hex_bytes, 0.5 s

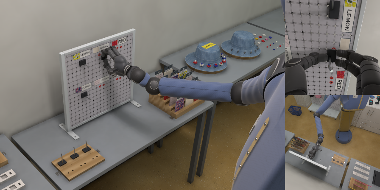R -162 898 1699, -70 1 72, -1 -100 0, 20, tips 0 -24 159, 15 19 160, -15 19 160. Base. Camera 2076, 3 56 83, 100 -5 0

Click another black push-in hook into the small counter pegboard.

7F980B962810809802F6D80080D7F98007F37FF8007F3800800800800
